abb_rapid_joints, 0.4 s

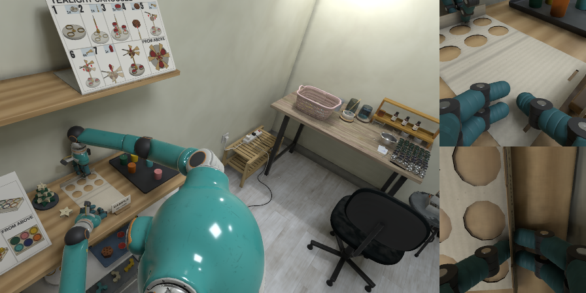R joints 65 44 -34 44 58 -88 33, 598 -398 818, 2 -2 -100, 88 -47 3, 0, tips 0 -8 143, 12 9 144, -12 9 145. L joints 50 10 -54 81 -126 35 -110, 441 -223 824, 22 -85 -48, -97 -25 -2, 6, tips 0 12 145, 12 -11 147, -12 -11 147. Torso joints 476. Base. Camera -23 463 1807, 2 -80 -60, -97 -16 17
T_ROB_R: MoveAbsJ [64.6,43.6,-33.7,44.3,57.7,-88.1,32.9], vmax, fine, tool0;
T_ROB_R: g_MoveTo 0.0;
T_ROB_R: Set_thumb [0.0,-8.2,142.5];
T_ROB_R: Set_index [11.5,8.7,144.4];
T_ROB_R: Set_middle [-11.5,8.8,144.6];
T_ROB_L: MoveAbsJ [50.0,9.9,-53.7,81.4,-125.5,35.4,-110.4], vmax, fine, tool0;
T_ROB_L: g_MoveTo 5.8;
T_ROB_L: Set_thumb [0.0,12.2,145.5];
T_ROB_L: Set_index [11.5,-10.7,146.5];
T_ROB_L: Set_middle [-11.5,-10.7,146.7];
Set_torso [476.1];
Set_base [0.0,0.0,0.0];

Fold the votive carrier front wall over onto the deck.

T_ROB_R: MoveAbsJ [64.7,43.6,-33.7,44.1,57.7,-88.0,32.7], vmax, fine, tool0;
T_ROB_R: Set_thumb [0.0,0.4,138.8];
T_ROB_R: Set_index [11.5,0.4,142.6];
T_ROB_R: Set_middle [-11.5,0.2,141.9];
T_ROB_L: MoveAbsJ [50.1,9.6,-54.1,80.0,-124.9,35.5,-110.9], vmax, fine, tool0;
T_ROB_L: g_MoveTo 10.1;
T_ROB_L: Set_thumb [0.0,12.2,145.9];
T_ROB_L: Set_index [11.5,-10.6,147.1];
T_ROB_L: Set_middle [-11.5,-18.4,149.6];
Set_base [-0.1,-0.3,0.0];
